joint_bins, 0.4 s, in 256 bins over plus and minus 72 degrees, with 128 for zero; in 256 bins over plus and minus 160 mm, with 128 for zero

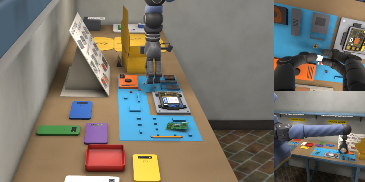R joints 92 51 -114 74 -68 8 2, 842 -547 33, -1 1 -100, -38 93 2, 11, tips 0 -17 158, 15 14 159, -15 18 160. Torso joints 749. Base. Camera 514 1229 622, 20 -92 -33, -97 -22 3

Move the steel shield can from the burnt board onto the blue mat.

125 126 127 124 131 128 125 0 128 128 128 128 128 128 128 128 128 128 128 128 128
